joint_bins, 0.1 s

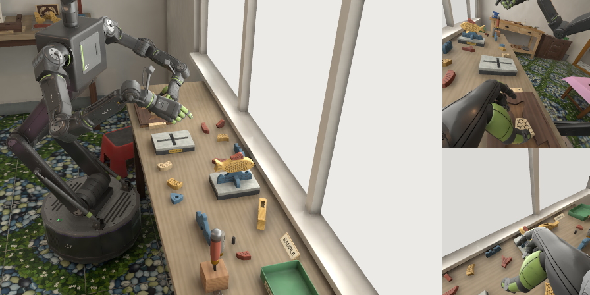R joints 45 44 -18 94 65 -68 51, 599 -248 279, 18 70 -69, 97 -25 0, 49, tips 15 3 124, 15 90 125, 6 44 74, -10 40 66, -21 39 60. L joints 24 55 -40 97 118 -71 -25, 329 175 69, -61 -47 -64, -58 81 -3, 46, tips 15 -5 125, 15 -88 125, 7 -43 74, -10 -41 63, -22 -39 57. Torso joints 376. Base. Camera 1111 -1694 1105, -20 82 -54, 96 26 4

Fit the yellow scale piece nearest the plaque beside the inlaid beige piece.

128 128 128 128 128 128 128 128 128 128 128 128 128 128 128 128 128 128 128 128 128 128 128 133 126 127 126 123 141 139 121 128 128 128 128 128 128 128 128 128 128 128 129 128 128 128 128 128 128 128
